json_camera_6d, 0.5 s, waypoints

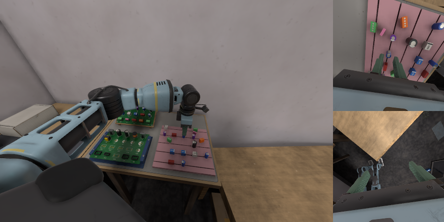R 424 261 73, 0 81 59, 85 31 -43, 110. L 93 103 576, 0 81 59, -14 58 -80, 27. Base. Head 32 36. Camera 472, 0 -81 -59
{"right": {"position": [0.424, 0.261, 0.073], "rotation": [0.531, -0.500, 0.685, 0.848, 0.312, -0.429], "gripper": 0.110}, "left": {"position": [0.093, 0.103, 0.576], "rotation": [0.990, 0.083, -0.110, -0.138, 0.584, -0.800], "gripper": 0.027}, "base": [0.000, 0.000, 0.000], "head": [0.559, 0.630]}

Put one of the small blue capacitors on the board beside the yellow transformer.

{"right": {"position": [0.424, 0.261, 0.074], "rotation": [0.531, -0.500, 0.685, 0.848, 0.312, -0.429], "gripper": 0.110}, "left": {"position": [0.093, 0.126, 0.593], "rotation": [0.990, 0.084, -0.110, -0.138, 0.583, -0.801], "gripper": 0.027}, "base": [0.000, 0.000, 0.000], "head": [0.557, 0.630]}
